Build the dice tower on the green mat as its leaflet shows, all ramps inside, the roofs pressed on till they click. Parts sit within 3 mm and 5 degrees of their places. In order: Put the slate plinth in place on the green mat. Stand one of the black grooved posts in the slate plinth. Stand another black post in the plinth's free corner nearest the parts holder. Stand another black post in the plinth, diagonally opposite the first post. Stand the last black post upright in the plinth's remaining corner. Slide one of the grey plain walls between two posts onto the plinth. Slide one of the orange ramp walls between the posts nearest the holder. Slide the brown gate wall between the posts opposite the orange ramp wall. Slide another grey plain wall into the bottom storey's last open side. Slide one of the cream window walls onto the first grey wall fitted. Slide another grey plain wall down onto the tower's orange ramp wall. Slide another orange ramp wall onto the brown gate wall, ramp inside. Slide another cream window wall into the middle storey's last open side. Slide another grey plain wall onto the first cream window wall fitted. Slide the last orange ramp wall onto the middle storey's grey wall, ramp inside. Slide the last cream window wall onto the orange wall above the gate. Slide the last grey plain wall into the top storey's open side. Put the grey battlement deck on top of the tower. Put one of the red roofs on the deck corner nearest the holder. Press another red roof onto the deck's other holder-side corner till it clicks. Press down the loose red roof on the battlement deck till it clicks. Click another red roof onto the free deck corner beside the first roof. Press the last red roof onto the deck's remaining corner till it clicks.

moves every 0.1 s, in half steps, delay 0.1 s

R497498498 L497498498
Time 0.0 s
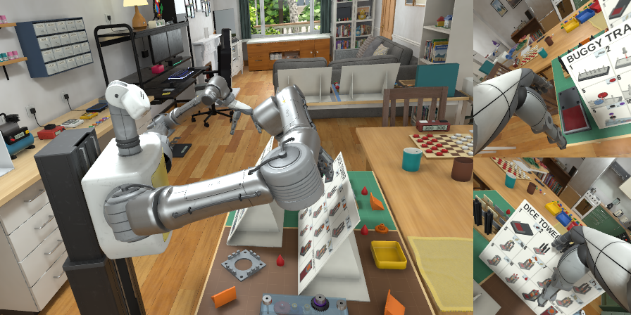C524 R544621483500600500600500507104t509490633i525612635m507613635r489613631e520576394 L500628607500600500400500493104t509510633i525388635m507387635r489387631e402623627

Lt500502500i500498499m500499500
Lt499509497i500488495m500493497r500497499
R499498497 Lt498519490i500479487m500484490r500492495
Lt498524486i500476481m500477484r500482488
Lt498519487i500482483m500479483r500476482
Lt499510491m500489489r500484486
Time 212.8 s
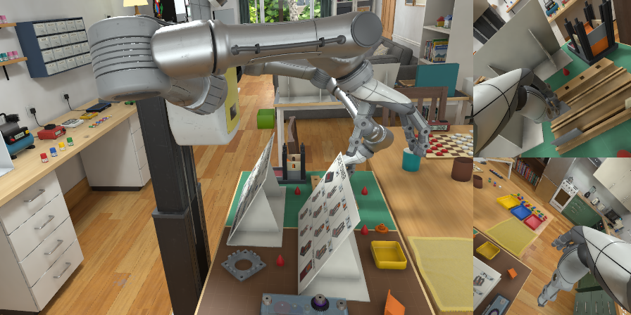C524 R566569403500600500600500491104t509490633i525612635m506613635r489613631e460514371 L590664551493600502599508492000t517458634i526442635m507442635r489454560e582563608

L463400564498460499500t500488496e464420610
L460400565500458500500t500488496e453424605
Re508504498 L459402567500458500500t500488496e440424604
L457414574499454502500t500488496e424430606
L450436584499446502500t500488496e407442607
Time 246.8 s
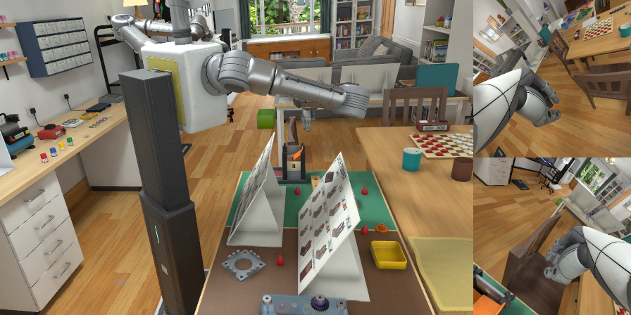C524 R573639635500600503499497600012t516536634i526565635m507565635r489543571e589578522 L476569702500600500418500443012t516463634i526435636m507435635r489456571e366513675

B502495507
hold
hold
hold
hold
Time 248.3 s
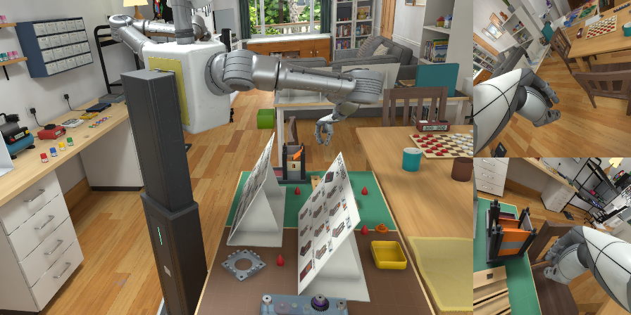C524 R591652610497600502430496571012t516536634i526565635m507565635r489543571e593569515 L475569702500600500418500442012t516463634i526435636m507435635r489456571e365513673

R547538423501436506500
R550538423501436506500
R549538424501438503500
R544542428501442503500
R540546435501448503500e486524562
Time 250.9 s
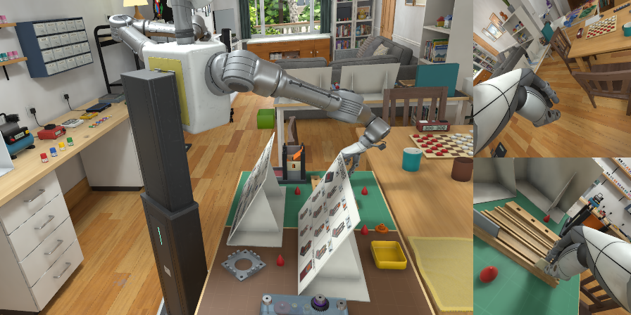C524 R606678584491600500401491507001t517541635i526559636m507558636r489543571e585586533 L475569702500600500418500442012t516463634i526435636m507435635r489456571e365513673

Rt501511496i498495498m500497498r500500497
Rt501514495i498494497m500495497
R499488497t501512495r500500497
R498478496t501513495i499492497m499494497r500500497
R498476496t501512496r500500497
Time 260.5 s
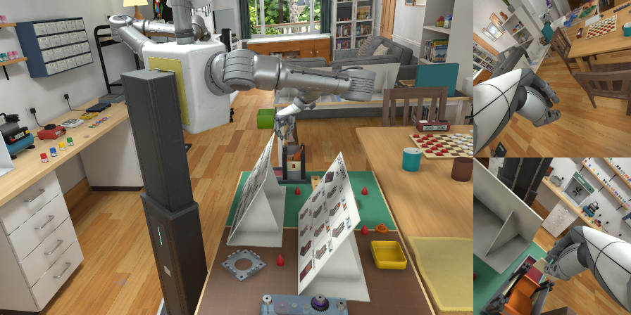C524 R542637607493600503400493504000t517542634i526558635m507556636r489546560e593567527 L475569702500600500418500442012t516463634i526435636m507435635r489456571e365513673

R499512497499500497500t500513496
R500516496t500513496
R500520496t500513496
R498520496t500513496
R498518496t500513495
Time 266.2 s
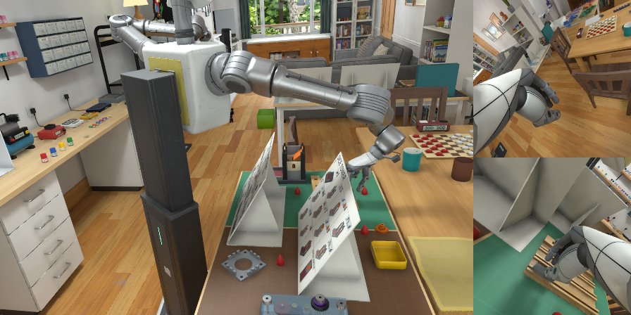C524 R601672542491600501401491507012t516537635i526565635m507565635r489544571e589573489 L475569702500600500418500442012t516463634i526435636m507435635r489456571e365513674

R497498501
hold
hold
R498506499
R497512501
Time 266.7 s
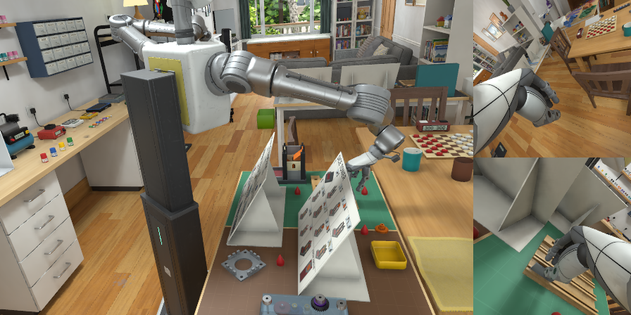C524 R601672542491600501401491507012t516537635i526565635m507565635r489544571e589573489 L475569702500600500418500442012t516463634i526435636m507435635r489456571e365513674

R497518501500498500500
R497520501
R498520499500500500500
R498518499
R498510499
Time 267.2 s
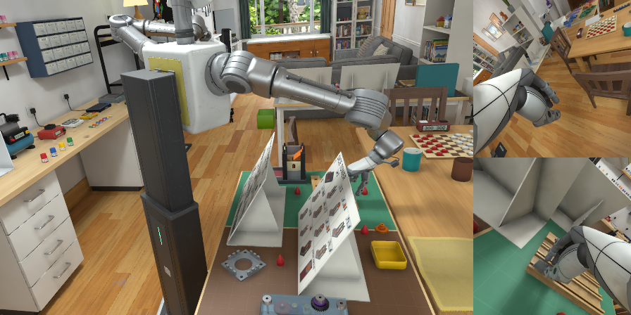C524 R601678542491600500401491507012t516537635i526565635m507565635r489544571e588577492 L475569702500600500418500442012t516463634i526435636m507435635r489456571e365513674

hold
hold
Rt501504500i500497500m500497500
Rt501506500i500495500m500496500
Ri500495500m500496500
Rt501505500i500495500m500496500
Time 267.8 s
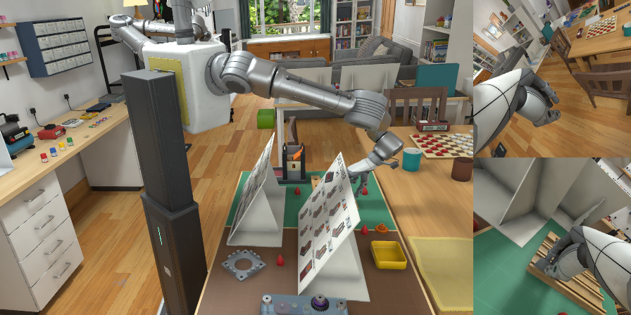C524 R601678542491600500401491507003t517541635i526561636m507561635r489544571e588578492 L475569702500600500418500442012t516463634i526435636m507435635r489456571e365513674

Rt500501500i500498500m500496500
Ri500500499m500495500
Rt501505498i499497499m500499499
Rt501511497i499495499m499499499r500500499
Rt502516495i498492498m499497497r500500497
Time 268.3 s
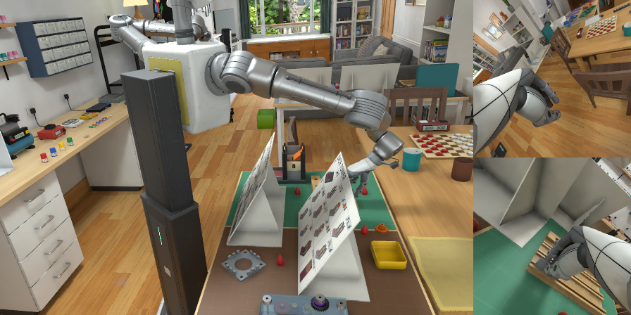C524 R601678542491600501401491507001t517542635i526559636m507559635r489544571e588578492 L475569702500600500418500442012t516463634i526435636m507435635r489456571e365513674

Rt502515495i498492497m499495497
R498494499t501514495m500494497r500500497
R498484499t501513495r500500497
R498478499t501513495r500500497
R499478497t501513495r500500497
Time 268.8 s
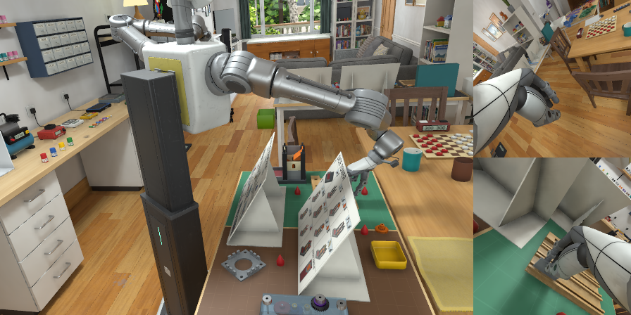C524 R601676542491600500401491507000t517543634i526559636m507558635r489544566e588576490 L475569702500600500418500442012t516463634i526435636m507435635r489456571e365513674

R498484499t501514495m499495498r500501497
Rt501514495r500501497
Rt501513495
Rt501513495r500501498
Rt501513496m500494497
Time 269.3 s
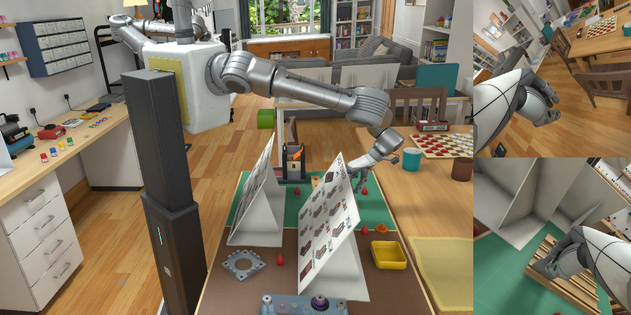C524 R601674542491600501401491507000t517543634i526559636m506559635r489545561e588575490 L475569702500600500418500442012t516463634i526435636m507435635r489456571e365513674

Rt500513496r500501499
Rt500513496r500501499
R497488508500502500500t500513495
R495470526500508500500t500513495e507482507
R491456554501518498500t500513495e511476512
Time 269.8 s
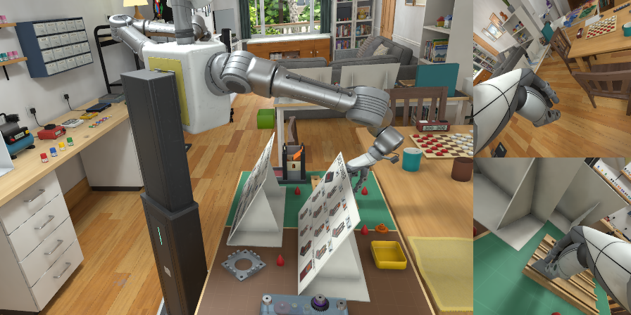C524 R601671545491600501401491509000t517543634i526559636m507559635r489546560e589573490 L475569701500600500418500442012t516463634i526435636m507435635r489456571e365513674

R487452589499528497500t500513496
R482452612499534497500t500513496
R482452620502536497500t500513496
R483452618502536497500t500513495e509488537
R482450620504538498500t500513495i498492497e513484546
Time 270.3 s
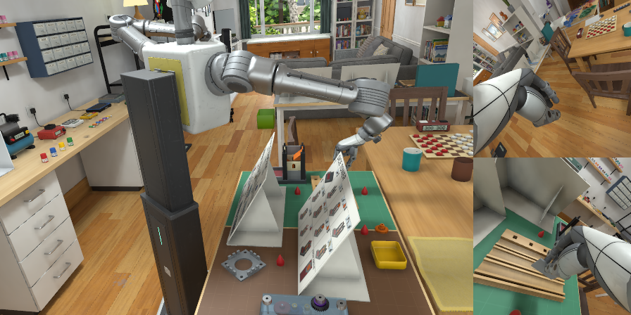C524 R597659574495600502408494539000t517543635i526559636m507559635r489546560e592569497 L475569702500600500418500442012t516463634i526435636m507435635r489456571e365513674

R482450620504538498500t500512495
R482452620504538498500t500512496
R482452620504536498500t500512496
R482450620504536498500t499513496e507482559
R482450620504538498500t499513496e505480565
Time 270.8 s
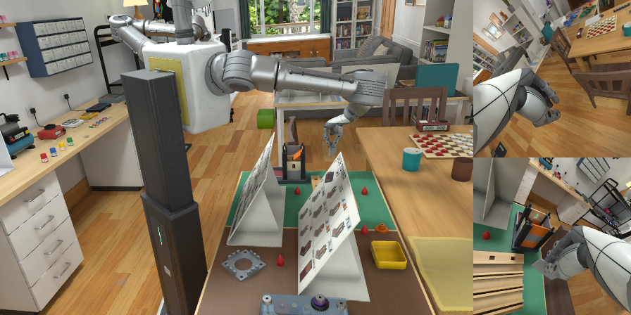C524 R593646607498600505426495567000t517543634i525559636m507559635r489546560e594564512 L475569702500600500418500442012t516463634i526435636m507435635r489456571e365513673

R482450620505538496500t499513496e503480569
R483452618507538497500t499513496e501478572
R483452618507538497500t499512496e498472577
R484452616507536497500t499512495
R485452612507534497500t499512495
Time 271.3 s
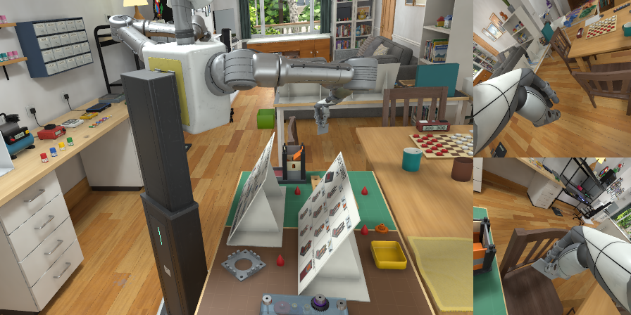C524 R589633640501600508454494588000t517543635i525559636m507559635r489546560e594557531 L475569702500600500418500442012t516463634i526435636m507435635r489456571e365513673

R486462591506528499500t499512496
R491474561504520498500t499512496i499492497
R495484533504512498500t499512496
Rt499513496
Rt499513496
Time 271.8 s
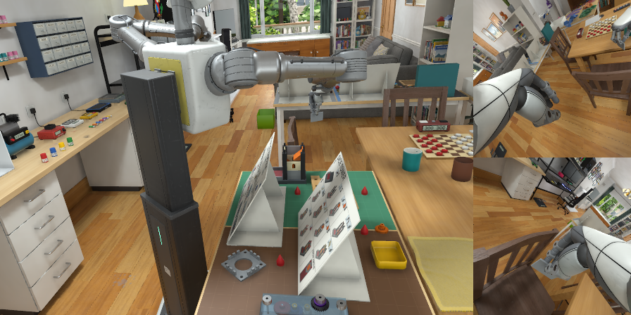C524 R587627655503600509468492595000t517543634i526558636m507559635r489546560e592555542 L475569702500600500418500442012t516463634i526435636m507435635r489456571e365513673

R500500496t499513495
Rt498512495
Rt498512495
Rt498512496
Rt498513496
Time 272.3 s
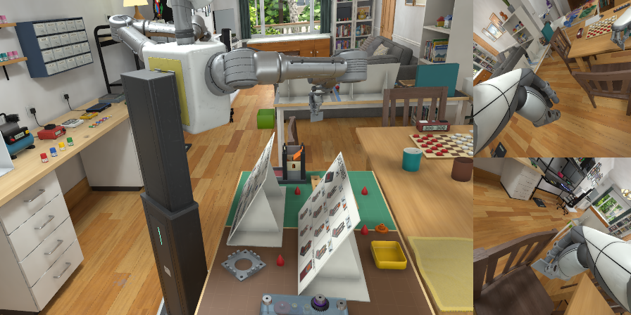C524 R587627655503599510468492595000t517543634i526558635m507559635r489546560e592555542 L475569702500600500418500442012t516463634i526435636m507435635r489456571e365513673

R499498494t498513496
Rt498513496
R500498496t498513496
Rt498512495
Rt498512495
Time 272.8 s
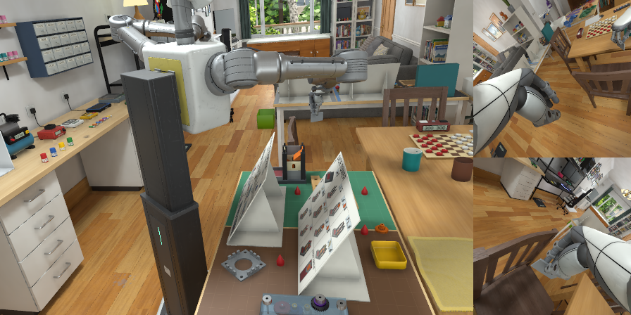C524 R587627655503599510468492595000t517543635i526558636m507559635r489546560e592555542 L475569702500600500418500442012t516463634i526435636m507435635r489456571e365513673

Rt498512496 B495504495
Rt498512496 B487511486
Rt498513496 B478518475
Rt498513496 B469525466
Rt498512496 B462532458
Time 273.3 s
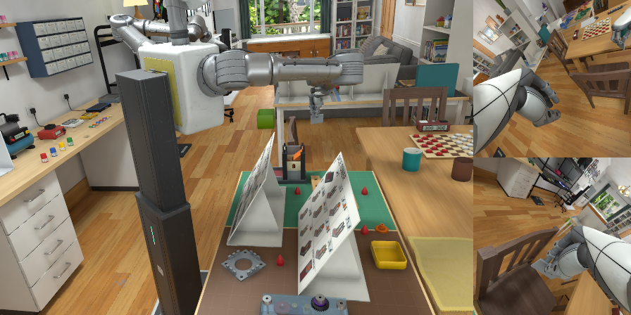C524 R584627645504599510475492596000t517543635i526558635m507559635r489546560e580555531 L475569699500600500414500448012t516463634i526435636m507435635r489456571e362513678

Rt498512496 B457537452
Rt498512496 B454540447
Rt498512496 B451543444
Rt498512496 B451543444
Rt498512496 B453542446
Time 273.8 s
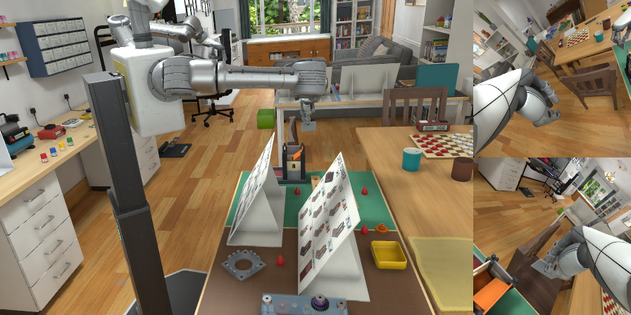C524 R567627617506599509495492600000t517543635i526558635m507559635r489546560e541555507 L471569692500600500406500466012t516463634i526435636m507435635r489456571e358513694

Rt498512496 B456538450
Rt498512496 B460534455
Rt498512496 B467528463
Rt498512496i498492497 B475521471
Rt498512496 B484513481
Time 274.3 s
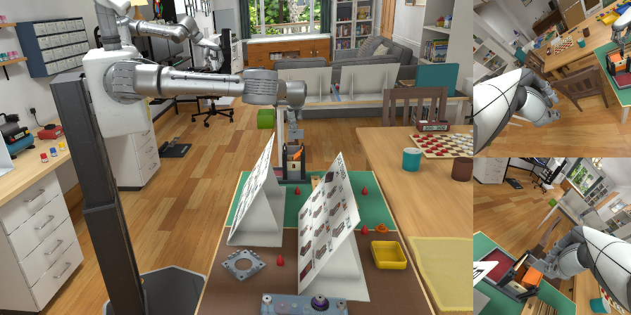C524 R550627599508599508510492599000t517543635i526558635m507559635r489546560e509555494 L467569688500600500402500481012t516463634i526435636m507435635r489456571e357513707

Rt498512496 B492506492
Rt498512496
Rt498512496
Rt498512496
Rt498512496
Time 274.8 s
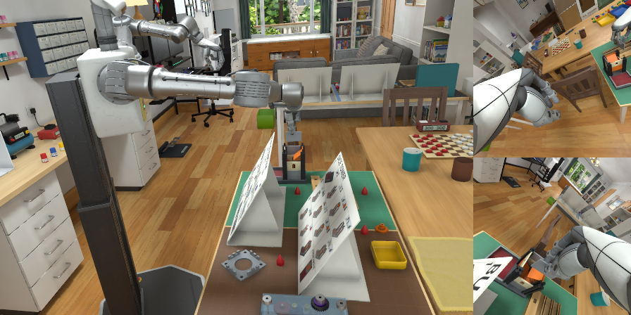C524 R550627597507599507512492599000t517543635i526558635m507559635r489546560e505555493 L468569687500600500402500483012t516463634i526435636m507435635r489456571e356513708

Rt498512496
Rt498512496
Rt498512496
Rt498512496
Rt498512496m500495498
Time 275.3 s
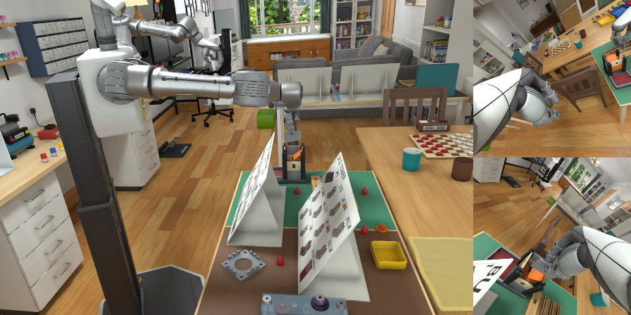C524 R549627597507599507511492599000t517543635i526558635m507559635r489546560e505555493 L467569687500600500402500483012t516463634i526435636m507435635r489456571e356513708

R497500498t498512496
R496518500t498512496
R494538501500502500500t498512496
R496542500t498512496
R498534499t498512496m499494497
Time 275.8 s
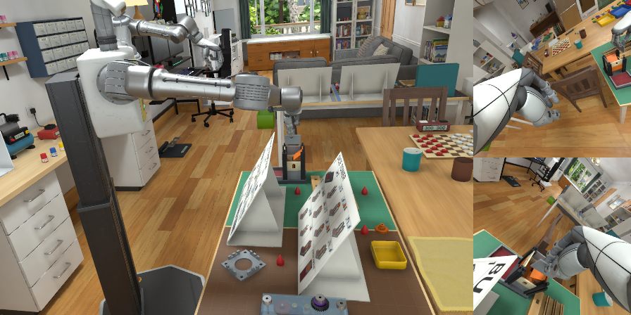C524 R549634598507599507512492599000t517543635i526558635m507559635r489546560e505559494 L467569687500600500402500483012t516463634i526435636m507435635r489456571e356513708

R498518499t498512496
Rt498512496
R498498496t498512496
Rt498512496
R498498496t498512496
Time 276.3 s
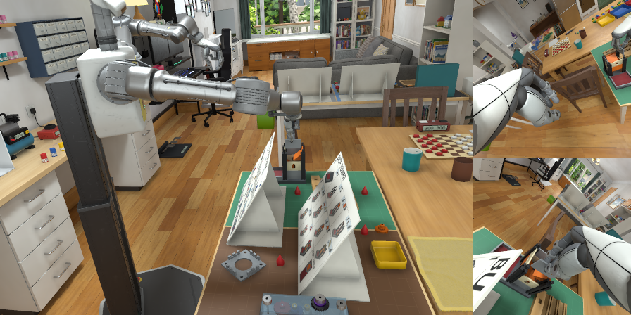C524 R549636598507599507512492599000t517543635i526558635m507559635r489546560e505561495 L467569687500600500402500483012t516463634i526435636m507435635r489456571e356513708

Rt498512496
Rt498512496
R498498496t498512496
Rt498512496
Rt498512496
Rt498512496
Rt498512496
Rt498512496
R497498498499502497500t498512496
Rt498512496
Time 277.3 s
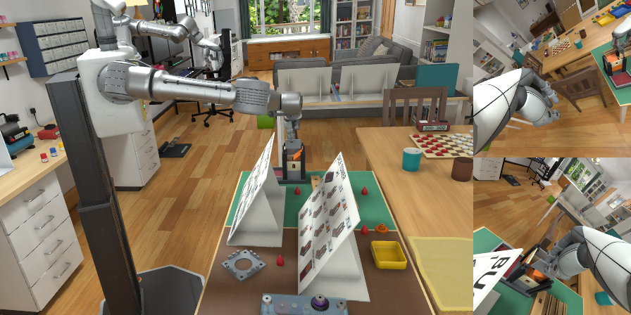C524 R549636598508599507513492599000t517543635i526558635m507559635r489546560e505561494 L467569687500600500402500483012t516463634i526435636m507435635r489456571e356513708

R498500496501502498500t498512496
R498500496501502498500t498512496
R497500498498502499500t498512496
R497500498498504499500t498512496
Rt498512496
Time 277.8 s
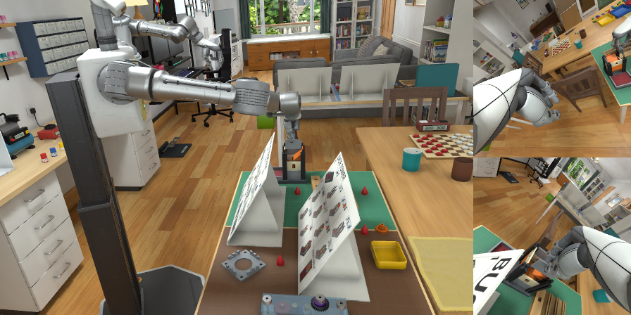C524 R549637598509599506515493599000t517543635i526558635m507559635r489546560e505562494 L467569687500600500402500483012t516463634i526435636m507435635r489456571e356513708

R498500496499502497500t498512496
R498500496499502497500t498512496
R497502498501504498500t498512496
R498502499499504497500t498512496
R498506499499504497500t498512496
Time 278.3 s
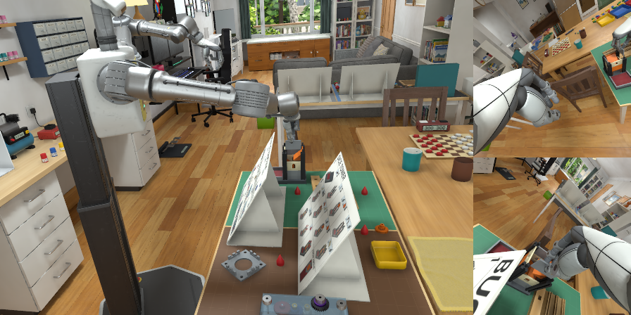C524 R549637597511599505518493598000t517543635i526558635m507559635r489546560e504563493 L467569687500600500402500483012t516463634i526435636m507435635r489456571e356513708

R497516498t498512496
R497522498t498512496
R498520496t498512496
R499514497t498512496
Rt498512496
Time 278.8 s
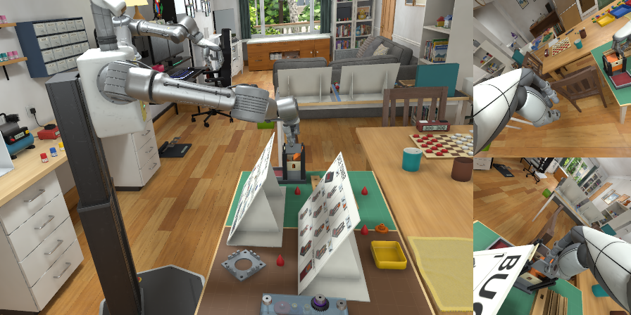C524 R549642597512599505519493598000t517543635i526558635m507559635r489546560e503567494 L467569687500600500402500483012t516463634i526435636m507435635r489456571e356513708

Rt498512496
Rt498512496
Rt498512496
R498506496t498512496
R498524496t498512496
R497536498t498512496e497518515
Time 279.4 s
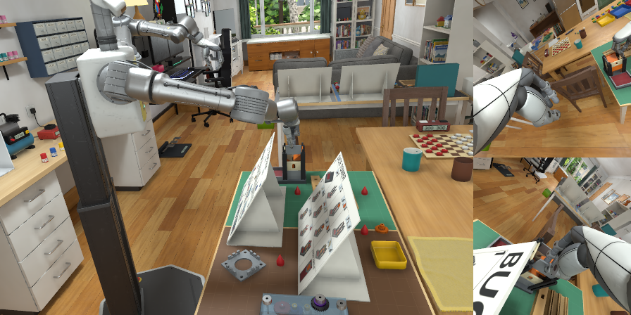C524 R549645597512599505519493598000t517543635i526558635m507559635r489546560e503569495 L467569687500600500402500483012t516463634i526435636m507435635r489456571e356513708

R497532498t498512496e497516512
R499522497t498512496e498514511
R499518497t498512496e498512511
R497512498t498512496e499508509
Rt498512496
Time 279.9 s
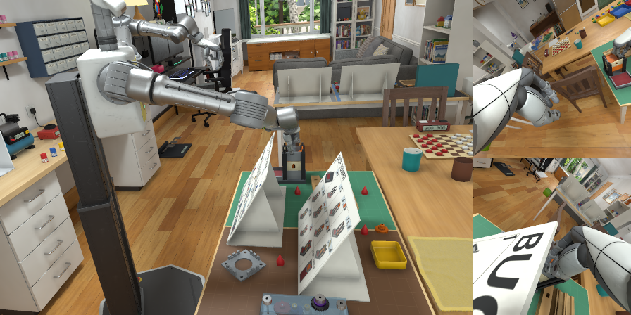C524 R549652598512599505519493598000t517543635i526558635m507559635r489546560e503572496 L467569687500600500402500483012t516463634i526435636m507435635r489456571e356513708

Rt499507498i499495498m500497498
Rt500501500i500499500m500499500
Rt500499500i500501500m500501500
hold
Ri500501500m500501500
Rt500499500i500501500m500501500
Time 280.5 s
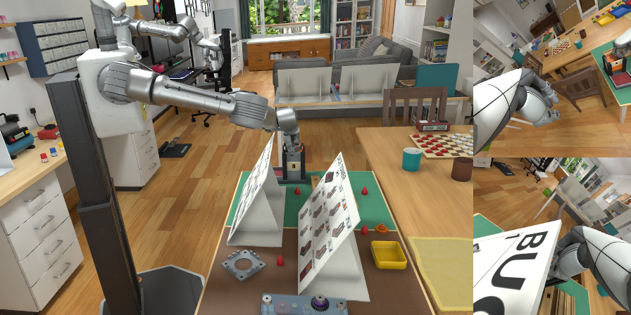C524 R549652598512599505519493598003t517541635i526559636m507560635r489546560e502572496 L467569687500600500402500483012t516463634i526435636m507435635r489456571e356513708

Rt499496500i500504500m500504500
Rt499495500i499505500m500505500r500498505
Rm500503500
Rr500499507
Rr500499506
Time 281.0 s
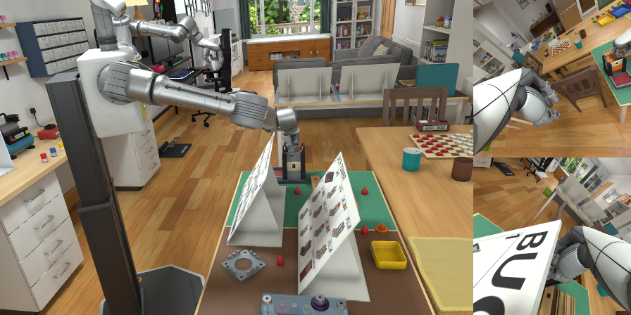C524 R549652598512599505519493598013t516536635i526564636m507565635r489544565e502572496 L467569687500600500402500483012t516463634i526435636m507435635r489456571e356513708

Rr500499505
R499490497r500499503
R499472497
R497462498r500500501
R497464498
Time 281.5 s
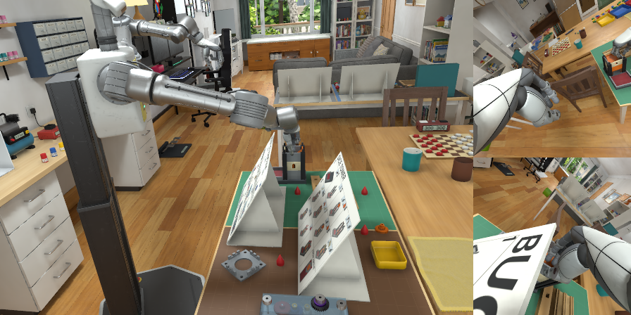C524 R549648598512599505519493598013t516536635i525565636m507565635r489543571e503569495 L467569687500600500402500483012t516463634i526435636m507435635r489456571e356513708

R497474498
hold
hold
hold
hold
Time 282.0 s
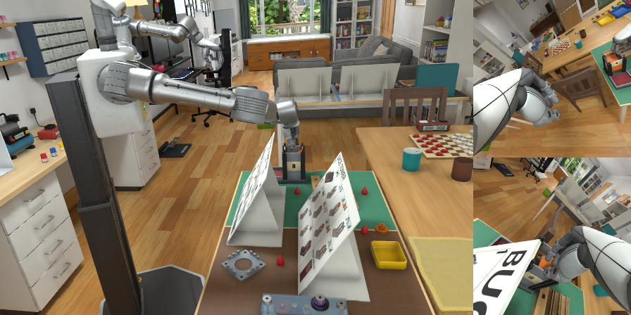C524 R549644598512599505519493598013t516536635i525565636m507565635r489543571e503568494 L467569687500600500402500483012t516463634i526435636m507435635r489456571e356513708

Ri500501500
Rt499494501i501511501m500504501r500500501
Rt495471502i502537499m501524501r499499511
Rt492445493i501555490m500552493r497522539
Rt492442484i499559478m500559484r497569546
Rt495456478i497537480m499545480r498596520
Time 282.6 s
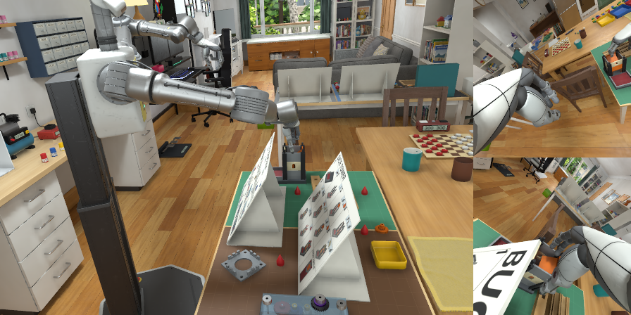C524 R549644598512599505519493598104t508483630i527623626m507616630r486569615e503568494 L467569687500600500402500483012t516463634i526435636m507435635r489456571e356513708

Ri498520485r502572495
Rm499513490
Ri500503497r502509494
R497496493t500502502i500498502m500499502r501500501
R491482477500498500500t501506504i500494506m500493507r500494506
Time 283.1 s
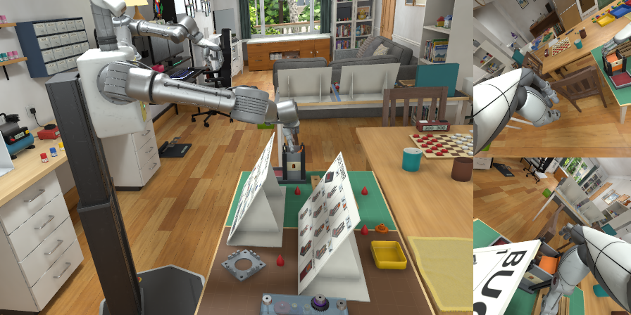C524 R549644597512599505519493598104t506462616i525642612m506641614r489642610e503568494 L467569687500600500402500483012t516463634i526435636m507435635r489456571e356513708

R479464458498494499500t500508508i500491508m500490509r500490509
R470442433497488501500t501511509i500490509m500490509r500490509
R461426413498484503500t501512507i500490509m500489509r500490508
R457418405498482503500t501511505i500490508m500489508r500489508
R455418404496482502500i500491506m500495504r500494504e477416418
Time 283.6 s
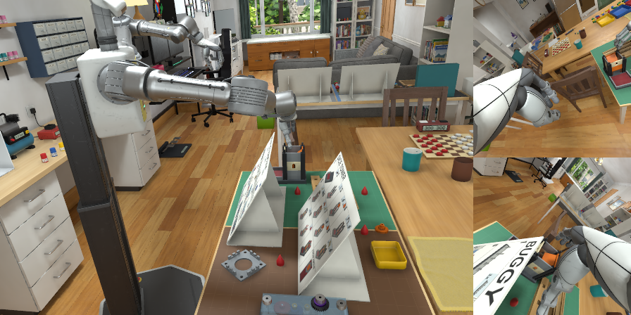C524 R541629579512599505508494600104t507478627i525627626m506624629r489626624e501553475 L467569687500600500402500483012t516463634i526435636m507435635r489456571e356513708

R455418404495482504500i500494504m500496503r500495503
R456418402497482505500t500502500i500496503r500497502
R453426400497482505500t499494497i500497501m500496501
R453432396495482504500i500498501m500499500
R450450389494480506500t500499499
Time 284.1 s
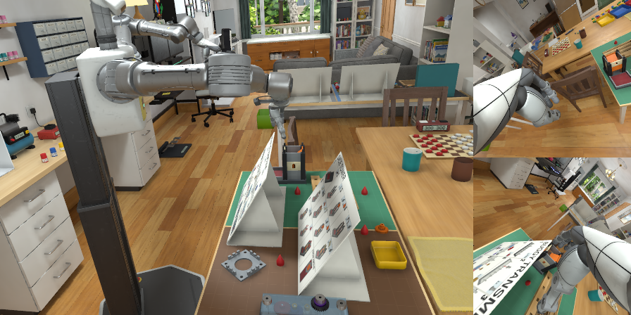C524 R529608553510599504492497600104t507478627i525619631m506619631r489620627e488535451 L467569687500600500402500483012t516463634i526435636m507435635r489456571e356512708

R446468384496478507500
R446484381496478507500t500503501
R445496379496478507500t500503502
R445508379497478505500
R447520383497478505500t500502501
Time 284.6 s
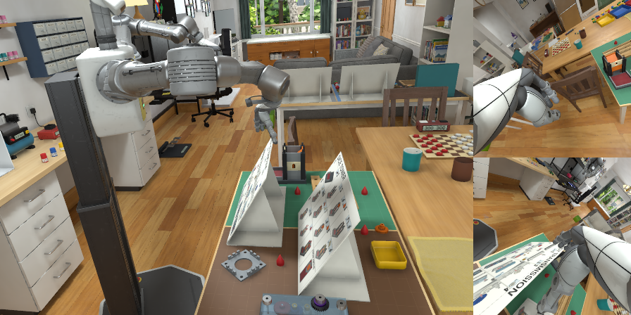C524 R514605521507600503472499596104t508482629i525619631m506620631r489620628e468529432 L467569687500600500402500483012t516463634i526435636m507435635r489456571e356512708

R451544392497480505500t500501500e448492466
R454570401495482504500e464498479
R461588413495484504500
R464596419497486505500
R464602424498486503500
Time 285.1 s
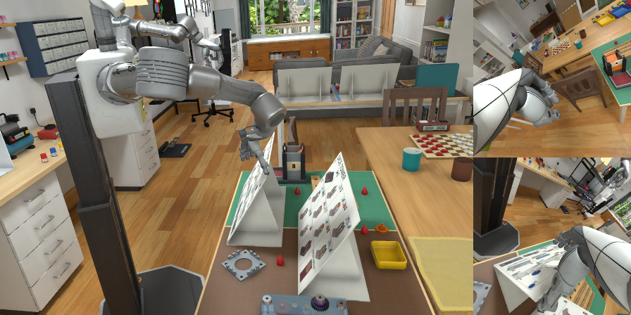C524 R503624496503600502457500590104t508483629i525619631m506620631r489620628e458530425 L467569687500600500402500483012t516463634i526435636m507435635r489456571e356514708

R465602425496486502500
R464600427496486502500
R464600427499486502500
R465600425499486502500
R466600428497488501500e512546503
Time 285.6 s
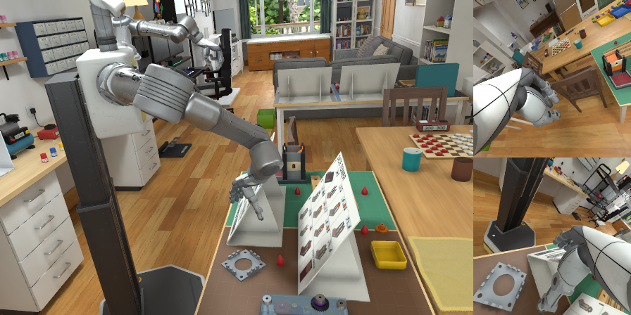C524 R493652476501600502445499584104t508483629i525619631m506620631r489620628e458541424 L467569687500600500402500483012t516463634i526435636m507435635r489456571e356514708

R467596433497488501500e513546506
R472590441497490501500
R481574464497494501500
R492550487
R498526499
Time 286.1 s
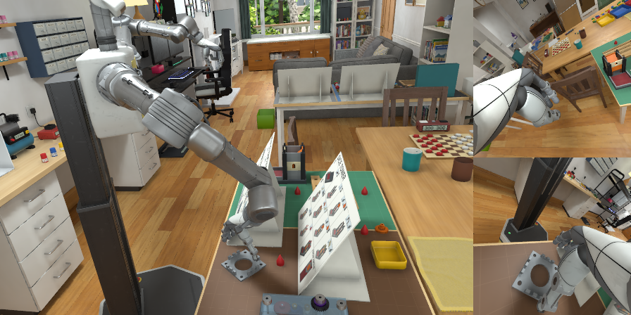C524 R488675464499600501439499579104t508483629i525619631m506620631r489620628e461554425 L467569687500600500402500483012t516463634i526435636m507435635r489456571e356513708

hold
hold
hold
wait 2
R499498502
R498498503
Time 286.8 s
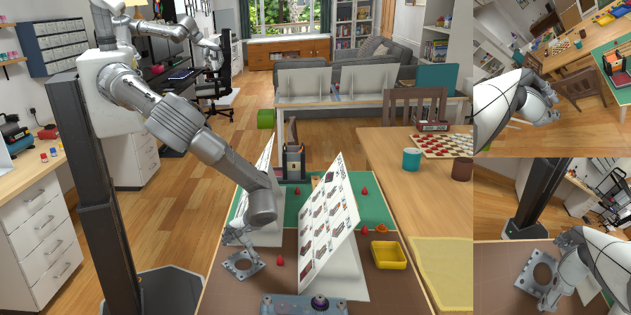C524 R488676464500600500439500580104t508483629i525619631m506620631r489620628e461554426 L467569687500600500402500483012t516463634i526435636m507435635r489456571e356513708

hold
hold
hold
R501506503500498500500
R501516503
